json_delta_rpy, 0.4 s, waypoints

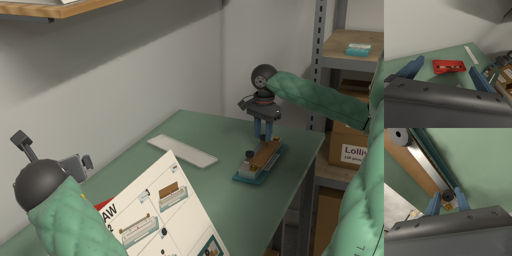R 541 -506 889, 0 0 -100, 92 -39 0, 35. L 719 271 1128, 58 -72 -38, -70 -68 22, 110. Base. Camera 116 865 1584, 41 -81 -42, -90 -44 -3

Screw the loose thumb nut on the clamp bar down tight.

{"right": {"position": {"x": -0.7, "y": -0.6, "z": -0.4}, "rotation": {"roll": 0.2, "pitch": -0.2, "yaw": 53.0}}, "left": {"position": {"x": -0.3, "y": -1.4, "z": 0.5}, "rotation": {"roll": 0.1, "pitch": -0.1, "yaw": 0.0}}}
